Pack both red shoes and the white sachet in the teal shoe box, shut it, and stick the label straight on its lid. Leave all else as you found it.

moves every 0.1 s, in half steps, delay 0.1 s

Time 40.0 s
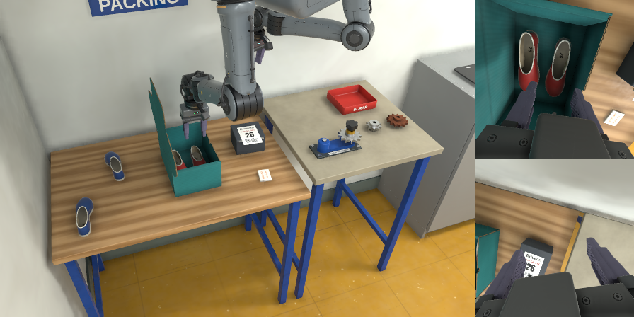C541 R512702626486598510571503570094e601646579 L462733553495600500594504533060e504648477

L605476460508508499500
L611492460508508499500
L613502460508508499500e495468432
L613510460510508499500e494472444
L613518460510506499500e497476458
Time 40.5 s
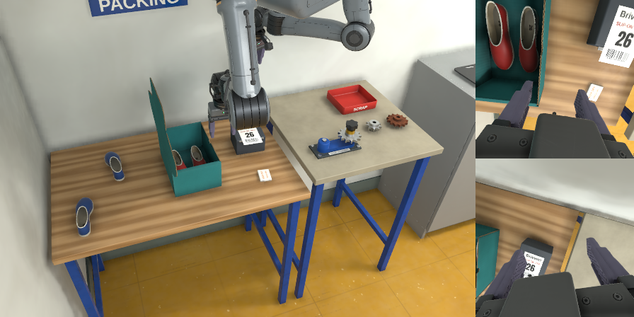C541 R512702626486598510571503570094e601646579 L490726543496600508596502526066e507639456

L612526462508506499500e506482473
L610538466508508501500e519488489
L602550471510508501500
L577564484508506499500
L548572497506506500500
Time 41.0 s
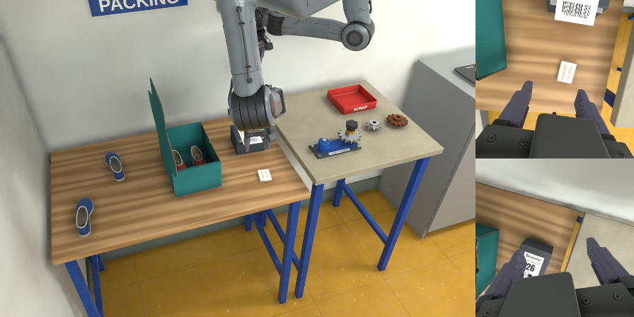C541 R512702626486598510571503570094e601646579 L520735534496598517598501520066e510635450

L523564506
L507548508
L498526506
L498508502
hold
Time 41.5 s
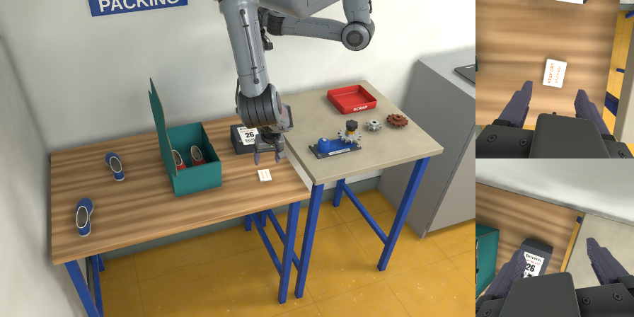C541 R512702626486598510571503570094e601646579 L527750535496598520599500517066e514639457

hold
L498522504
L497546508500502500500
L497560512
L497564512502502500500
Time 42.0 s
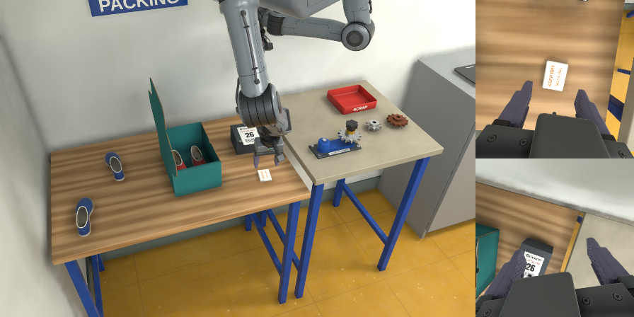C541 R512702626486598510571503570094e601646579 L527755536496598520599500517066e514640461

L499552510
L499538508500502500497
L498530506
L500526506
L500516504
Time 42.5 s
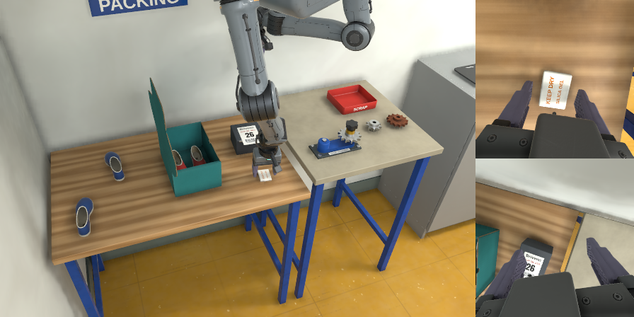C541 R512702626486598510571503570094e601646579 L526769538497598521599500515066e514645472

hold
L500500498500500500497
hold
L500500500500500500497
hold
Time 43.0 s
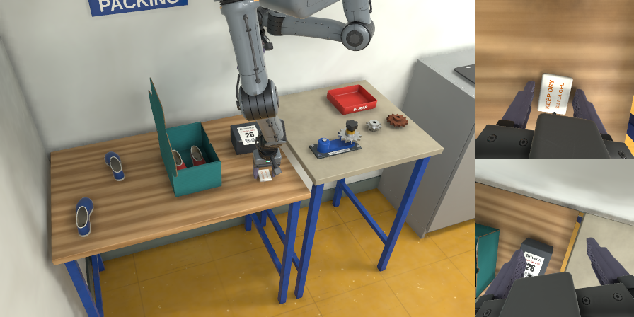C541 R512702626486598510571503570094e601646579 L526771539497598521599500515060e514645474

L500500500500500500497
hold
L500500500500500500497
hold
L500500500500500500497
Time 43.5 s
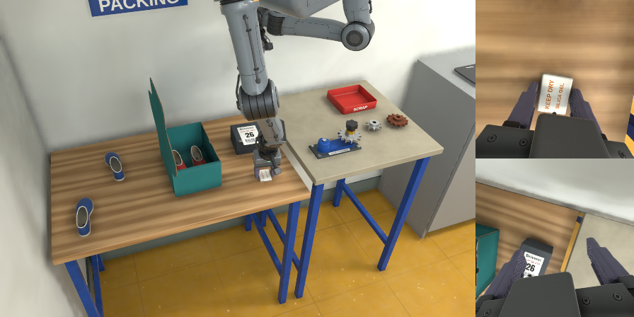C541 R512702626486598510571503570094e601646579 L526771539497598521599500515051e514645474

hold
L500500500500500500497
hold
L500500500500500500497
hold
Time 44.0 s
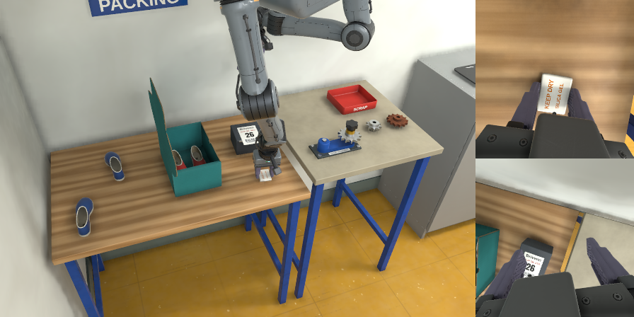C541 R512702626486598510571503570094e601646579 L526771539497598521599500515045e514645474

L500500500500500500497
hold
L500500500500500500497
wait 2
L500480498500500500497
L500460496500498500500
L495442492500492498500
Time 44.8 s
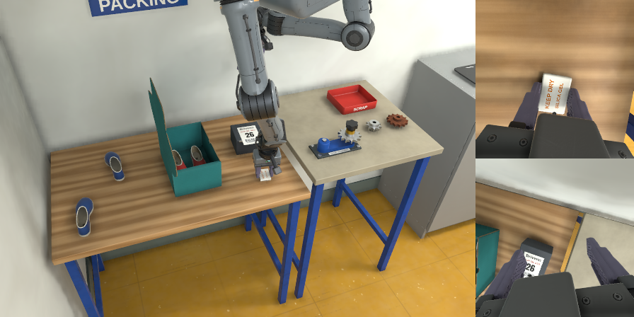C541 R512702626486598510571503570094e601646579 L526769539497598521599500515042e514645473

L484432495500484496500
L456426501499468490500
L426426507499454484500
L407430515499446482500
L399436521497442482500
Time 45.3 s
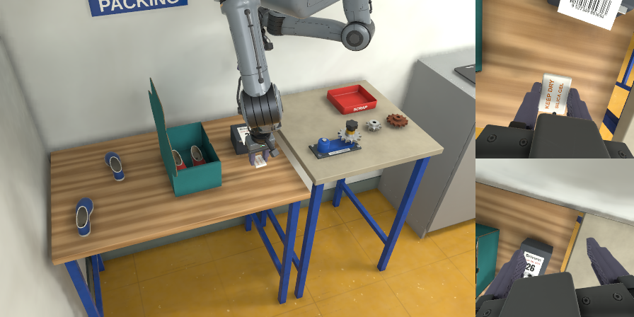C541 R512702626486598510571503570094e601646579 L517750538500598520592493538042e515639458

L396444528495438482500
L392448528493436484500
L390454528491432491500
L390462528490430495500
L386468530486430501500
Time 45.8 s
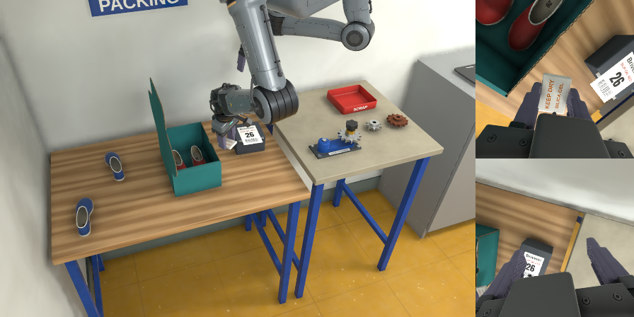C541 R512702626486598510571503570094e601646579 L488735544503599516553485583042e524639464

L382472529484432507500
L377480525485434515500
L381490521487438519500
L391498514489444519500e404522535
L409508511493454517500
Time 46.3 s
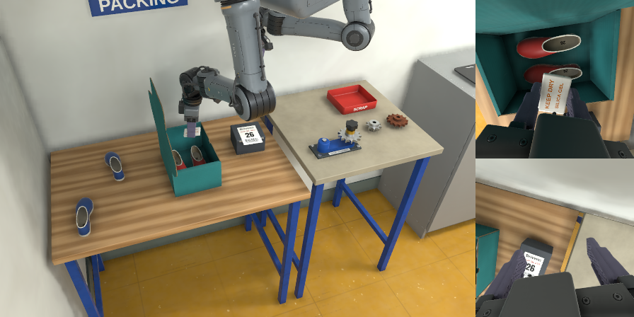C541 R512702626486598510571503570094e601646579 L455728551489599501492498600042e508648479

L440518504495470512500
L474526502496484506500
L494518500
L498506500500498502500
hold
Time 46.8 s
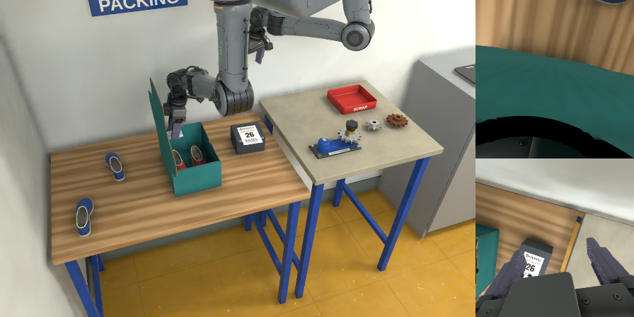C541 R512702626486598510571503570094e601646579 L441733552481598493467501594042e497650487

hold
L498528498
L494558498500500500500
L496576500
L498584500
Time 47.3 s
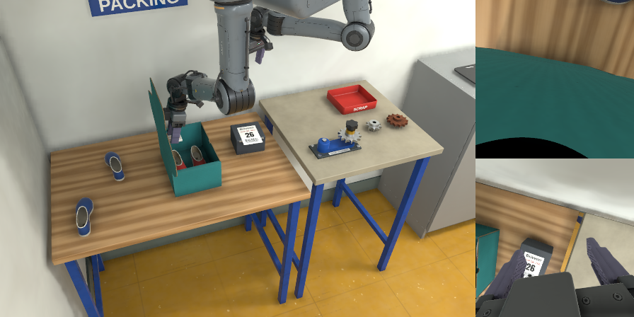C541 R512702626486598510571503570094e601646579 L441739552480598493466500594042e499650490

L500574498
L500556500
L500542500
L502532500500498500517
L500518500
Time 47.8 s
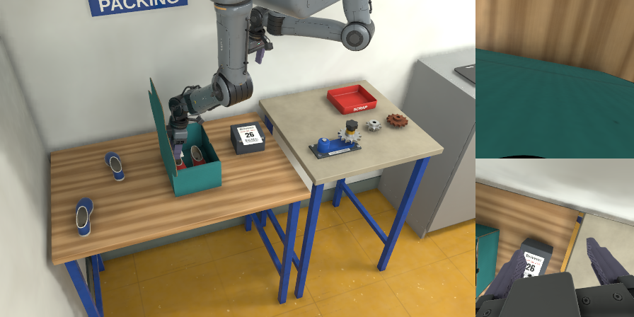C541 R512702626486598510571503570094e601646579 L440757552480598493466500594042e496650500

hold
hold
hold
hold
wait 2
L500480500
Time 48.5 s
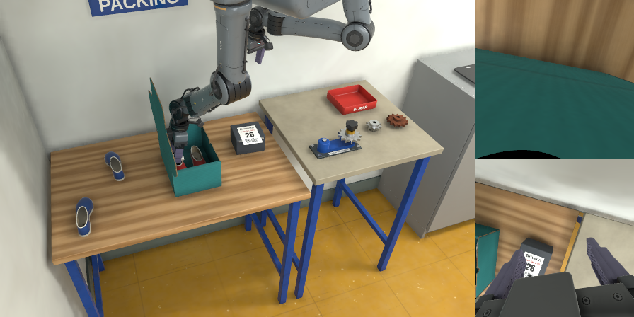C541 R512702626486598510571503570094e601646579 L440760552480598492465500594059e496650502

L500456500
L500434500
L500422500500502500497e508500449
L502432498498510498500
L508452493496524496500
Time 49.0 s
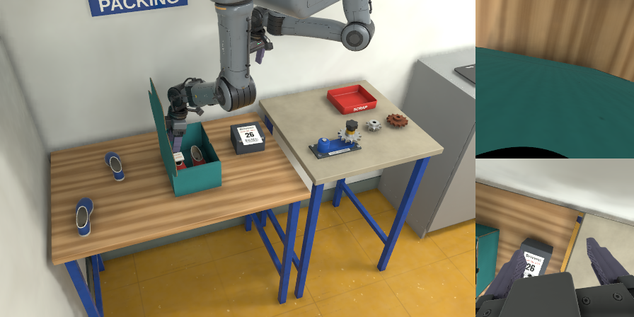C541 R512702626486598510571503570094e601647579 L440744552480598493467500594059e499650494

L523470488492548495500
L538482477489570491500
L544486469487580489497
L544488469487584489500
L542490469489588489497
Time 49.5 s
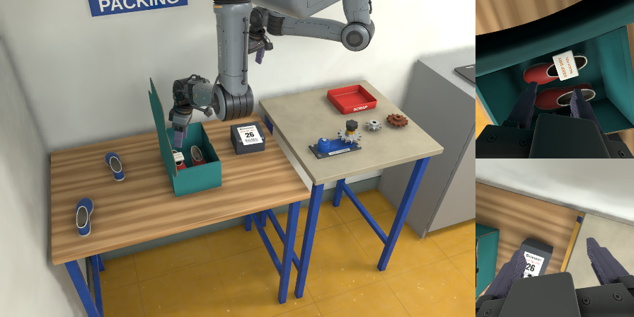C541 R512702626486598510571503570094e601647579 L449737547484599494524510597053e497649478

L538490467489588489500
L534490467491586491497
L530492470491586491500
L528492470491586491500
L526490470493588490500
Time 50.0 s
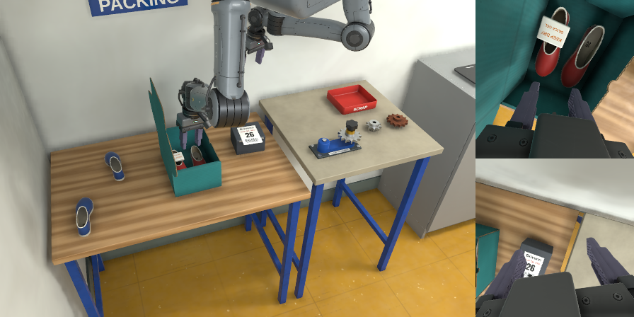C541 R512702626486598510571503570094e601647579 L459735538489599496589512545047e494644464

L524490470495588490500
L524490468495586492500e465480466
L526490468495586492500e456476467
L528490468497588492500
L530492470497588492500
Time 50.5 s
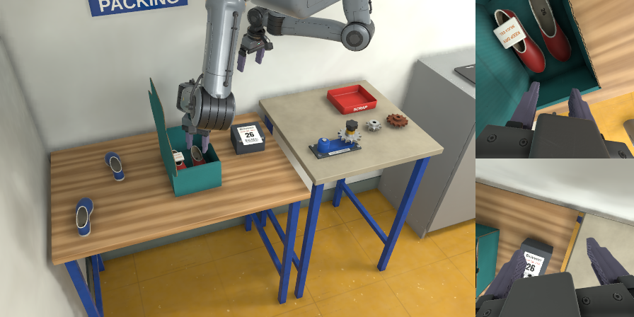C541 R512702626486598510571503570094e601647579 L466731529494600498592505462047e486638454

L530496470497586492500
L530502474500580494500
L526508476502572494500
L517518485500550496500
L506526496500526498500
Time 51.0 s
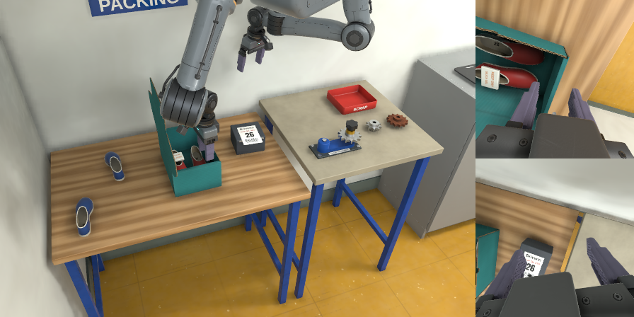C541 R512702626486598510571503570094e601646579 L474732522499600500541500409047e470630448

L504518500500510498500
hold
hold
hold
L500520502
L500542502
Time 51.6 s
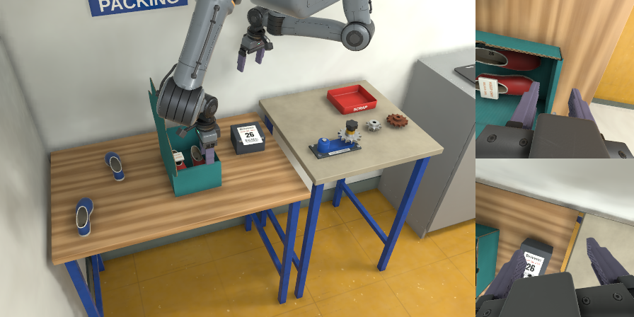C541 R512702626486598510571503570094e601646579 L474735522500600500535500406047e468630449

L500552502
L500552500502502500494
L500546500
L500536498
L500520500
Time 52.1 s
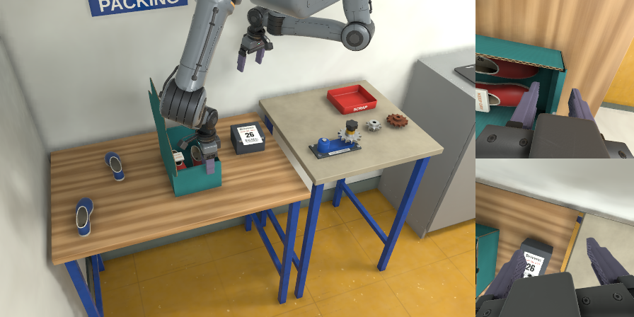C541 R512702626486598510571503570094e601646579 L474748522500600500534500406047e469634455

L500506500500500500494
hold
L500500500498500500494
L500500500
L500498500500500500494
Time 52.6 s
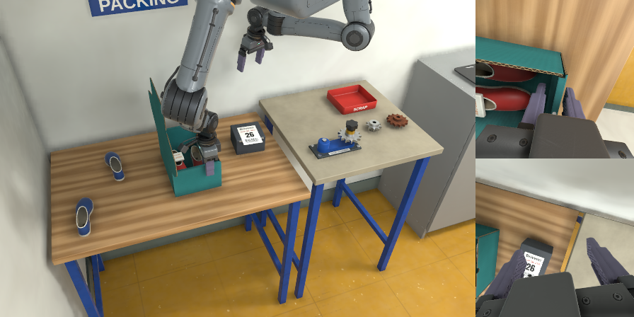C541 R512702626486598510571503570094e601646579 L475751522500600500534500406029e469635456

hold
L500500500500500500494
hold
L500500500500500500494
hold
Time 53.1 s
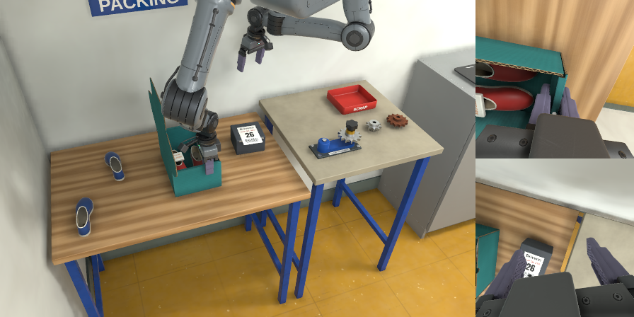C541 R512702626486598510571503570094e601646579 L474750522500600500534500406017e469635456

L500500500500500500495
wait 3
L485502491500514500500
L468502480500530500500
L454502473500542500500
L452502477500546500500
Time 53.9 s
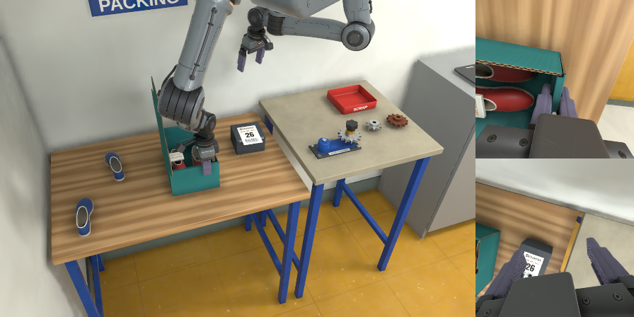C541 R512702626486598510571503570094e601646579 L472750520500600500524500403014e466634456

L453502481500546500500
L449504486500546502500
L445504490500546502500
L447504494500546500500
L452502499500542500500
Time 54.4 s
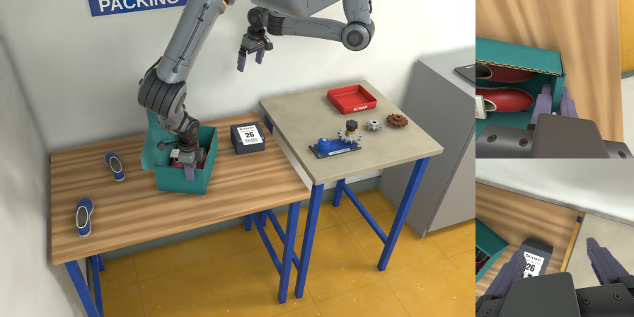C541 R512702626486598510571503570094e601646579 L458751515500600501481501402014e456629457

L462502501500532500520
L480502501500518500500
hold
hold
hold
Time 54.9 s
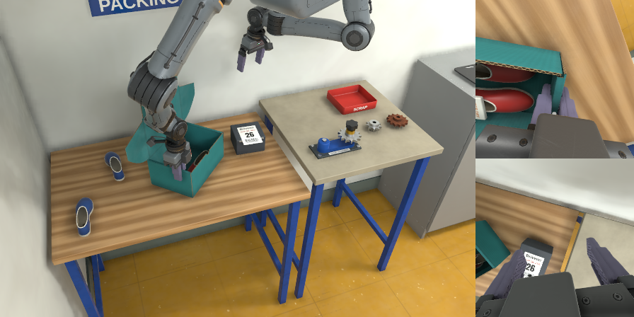C541 R512702626486598510571503570094e601646579 L450751515501600500458501409015e451627459

L500500502
hold
hold
hold
R479502493502484498460 L500480500
R461506487504470496460 L500462500
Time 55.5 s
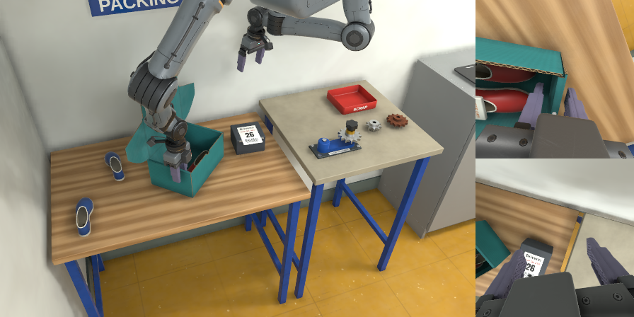C541 R512702626486598510571503570094e601646579 L450751515500600500458501409034e451627460

R469504490502478496460 L496470498
hold
R500500500500500500468
R500500500
hold
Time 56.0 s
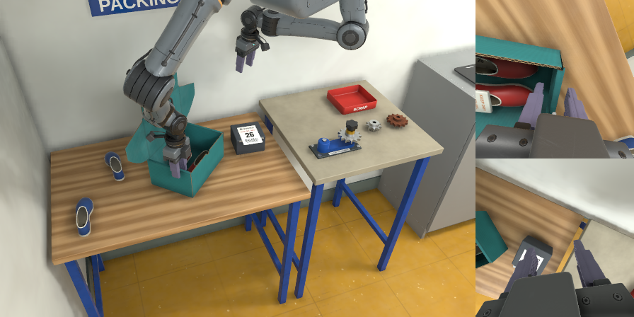C541 R507703624487599510560500580054e598648584 L450746515500600500458501409034e450625457

R492500497500490498500 L500490500500498500513
R461504485504460494500 L500460498500492500500
R432506475505434490500e439512541 L495428486504478500500
R422506472507424487500e423514538 L481412463508452495500
R419504466505420488500e414510530 L470408444509430491500
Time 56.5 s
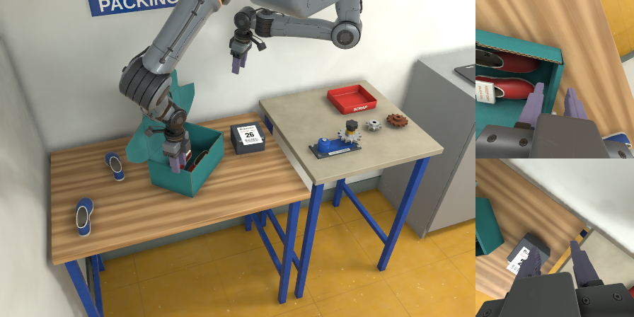C541 R499704621489599509536496593047e591649589 L450737514500600502465502406035e448619452

R419502468505418488500e407506521 L456406443513420487500
R415498468503420488500e401500513 L440408452513416485500
R411498464501420488500e398492507 L423414463511416481500
R409496466499418490500e394484504 L412422478510418477500
R407492465497418492500e417486490 L401430491510418475500
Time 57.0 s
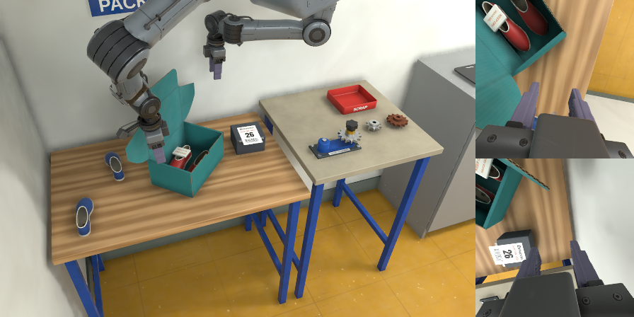C541 R476705611495600505461493592047e565649595 L436712500506599515538512408047e441591437

R411490464498422494500e435482493 L396442504508422473500
R430492469498428494500e394458532 L409462515508432475500
R446496478496444496500 L429484519507446479500
R473506482494452496500 L463510517503468486500
R487510481492460499500 L487520515502486494500
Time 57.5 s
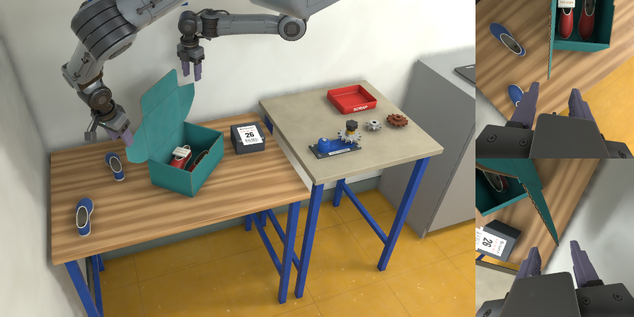C541 R456703605499600504418497556047e546644595 L411699501513595530588503453047e438584437

R499508486 L499514508500496498500
R504504496496494498500 L500506500
L502502498500500500500
L500500500
hold
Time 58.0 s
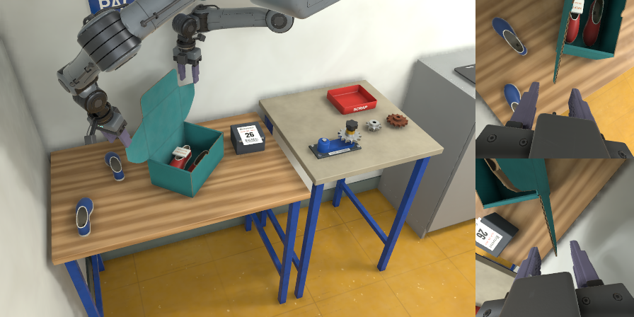C541 R454705602500600500409500541047e538640600 L410702503514594531591500459047e438589439

hold
R500500500e497496508
Re489492515
Re485490519
R500500500500500500500e485488521
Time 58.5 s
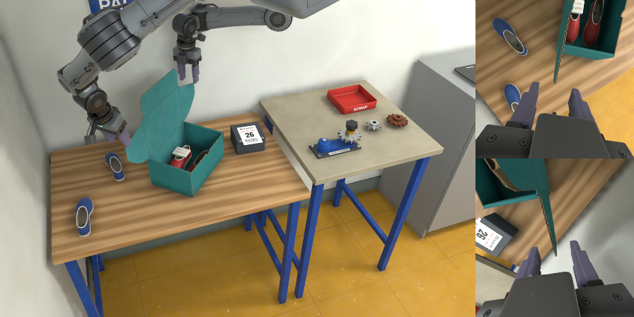C541 R454705602500600500409500541047e536639601 L409702503514594531591500459047e438589439

R514496495500500498500e494496504 L500506502
R533492490500500494500 L502518506
R535494489499500492500 L509532507
R516498497501500492500 L509544511
R486510505500500500500 L507548516
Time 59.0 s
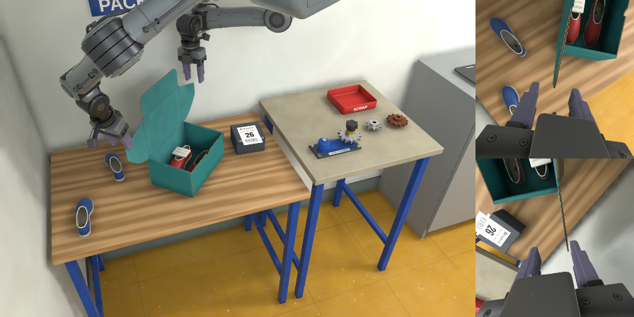C541 R460704601504600500409504541047e536639599 L411707504514594531591500459047e439593440

R467530508499500508500 L507544516
R471548510501500508500 L507540514
R484558505500500504471 L505536510500500500471
R496558500 L505530508
R500550502 L505522508
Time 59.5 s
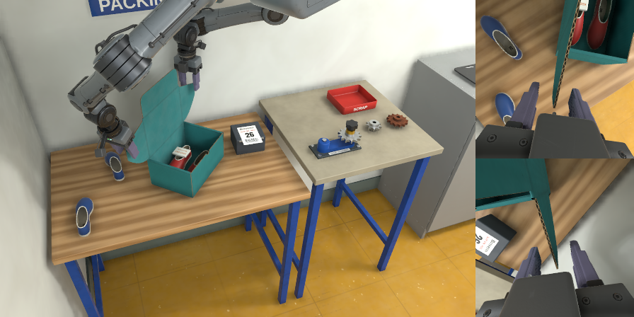C541 R454715602501600500409501541047e533636608 L412719508514594531591500459047e441604445

R500534502500500502500 L502514506
hold
hold
R500500500500500500476 L498500500500500500482
hold
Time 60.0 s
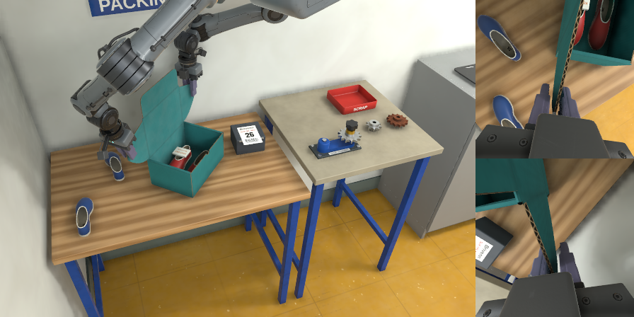C541 R454720602500600500409500541011e533635609 L412721509514594531591500459012e441607446

R500500500
hold
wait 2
R506500498500512500500 L508500497500488502500
R514500493500524500500 L518500493500476502500
R523500484500534500500 L527500490500466500500
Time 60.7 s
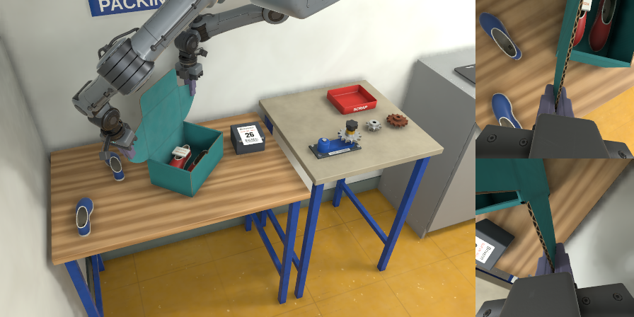C541 R455720602500600500411500546006e533636609 L413721509512594532594500465006e442607445

R527500480500542500500 L531500492500458500500
R526500476500546500500 L538500493500454500500
R526500474500548500500 L538500497500452500500
R522500470500550500500 L538500503500452500500
R520500468500550500500 L538500505500452500500
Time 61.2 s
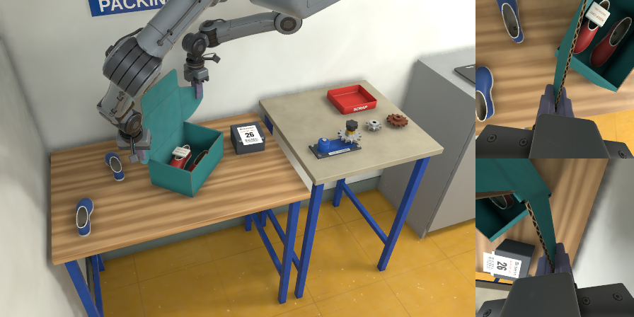C541 R462720596500600500438500578006e544642603 L423721507498594534600500506006e448602437

R516500467500548500500 L537500509500452500500
R513500465500548500500 L535500513500452500500
R509500463500548500500 L535500517500452500500
R507500463500548500500 L533500518500452500500
R503500462500548500500 L532500522500452500500
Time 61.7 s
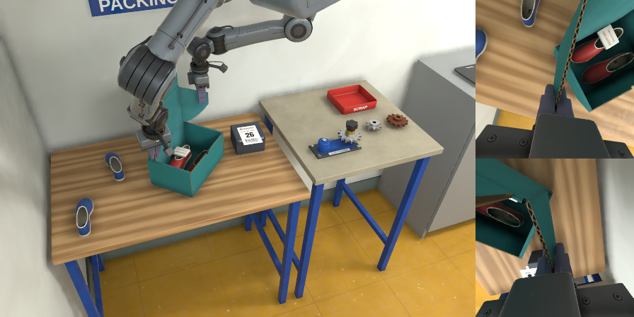C541 R466720587500600500480500598006e552646596 L433721510483594529587500550006e455604433

R499500462500546500500 L530500526500452500500
R497500462500546500500 L526500528500452500500
R493500462500548500500 L524500530500452500500
R489500463500548500500 L522500530500452502500
R489502465500544504500 L520502531502454504500
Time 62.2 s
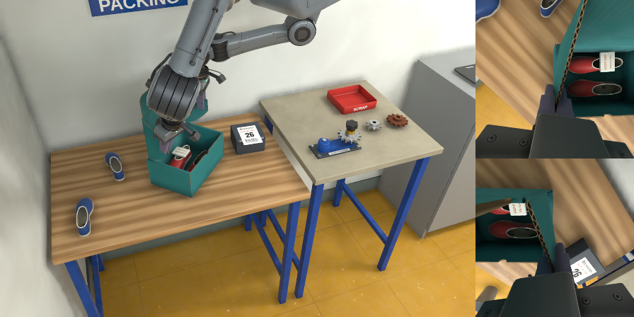C541 R466720578500600500527500596006e554647590 L440721517472594518555500584006e467615434

R498510472505532514500 L520512523509466511500
R508520477508520522500 L523522510512480521500
R515526483512512529500 L524530500514490529500
R519534487517504535500 L522538492517498535500
R522536492517496535500 L519538487515504537500
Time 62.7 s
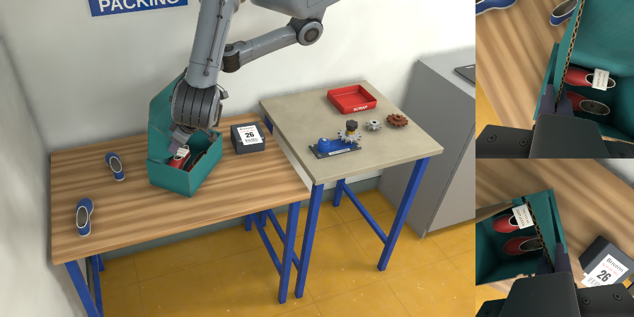C541 R467725571481598509548501588006e559648594 L446726521451585519533497594006e478626439

R520530497514492529500 L513532487510508531500
R512520501511492517500 L507520489504508522500
R504508500505496508500 L500508494501504510500
R500502500
L498500500
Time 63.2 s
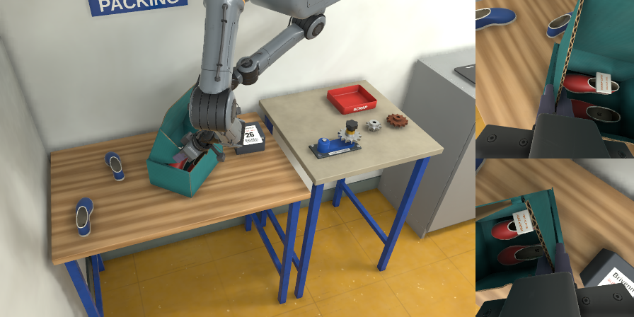C541 R471731571463591517544501590006e563648605 L448732518436572527538498593006e487632444

hold
R500500500500500502525
hold
R500500498
hold
hold
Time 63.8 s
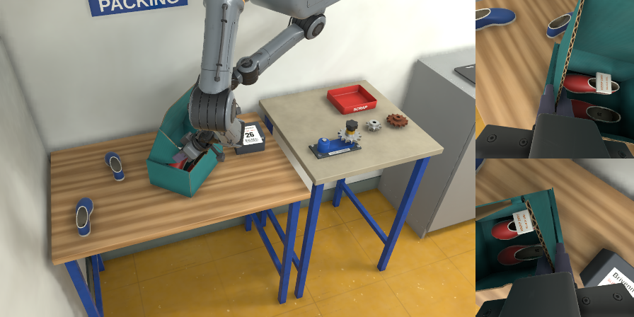C541 R471731571463591517544501590013e563648605 L448732518436572527538498593006e486632444

R500500502500500500500
R500500502
hold
R502496498
R504490498
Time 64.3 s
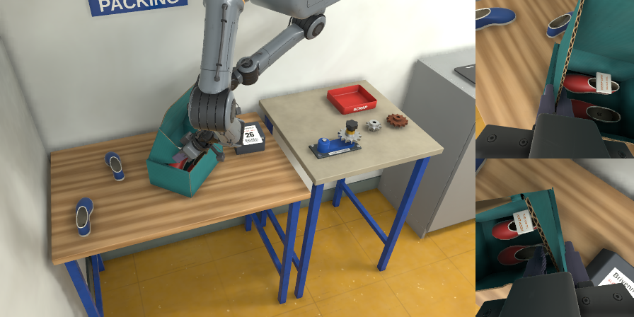C541 R471731571463591517544501590031e563648605 L448732518436572527538498593006e486632444

R508480497
R516462493
R522446492500500500469
R524438492
R518436505
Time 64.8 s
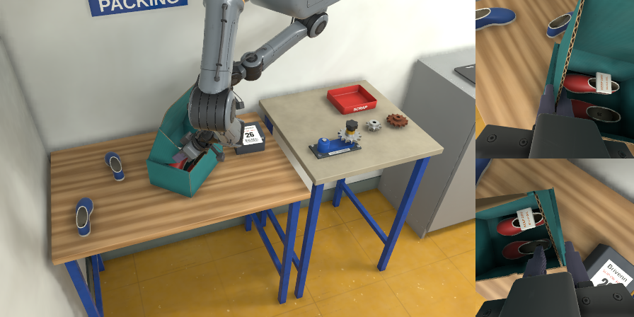C541 R474722569463591516543502590031e566647609 L448732518436572527538498593006e486632444

R510438523498498502500
R495434542496496504500
R480426556496496506500
R462416557496496506500
R445412544494494506500
